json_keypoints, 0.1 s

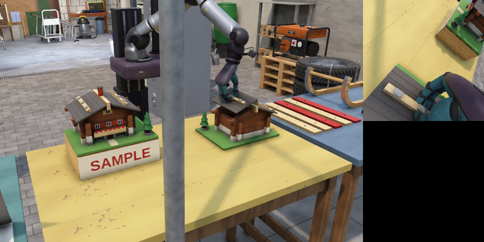R 590 194 186, 1 37 -93, -1 -93 -37, 9, tips 15 35 124, 24 59 125, 6 59 125, -10 42 56, -22 41 51. Base. Camera 1628 -613 616, -81 44 -38, 48 88 0
{"arm": {"points": [589.1, 149.6, 297.9, 590.0, 207.7, 191.9, 589.9, 180.8, 181.1], "thumb": [14.9, 35.1, 124.4], "index": [23.7, 59.2, 125.2], "middle": [6.0, 59.1, 125.2], "ring": [-10.3, 41.8, 56.1], "little": [-21.7, 41.3, 50.9]}, "base": [0.0, 0.0, 0.000]}

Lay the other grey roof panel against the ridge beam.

{"arm": {"points": [588.0, 147.0, 293.3, 588.7, 201.4, 185.9, 588.7, 182.9, 178.4], "thumb": [17.0, 51.1, 119.2], "index": [21.8, 51.3, 122.5], "middle": [6.0, 51.4, 122.2], "ring": [-10.5, 42.1, 56.0], "little": [-21.3, 41.3, 50.8]}, "base": [-0.1, 0.1, 0.000]}
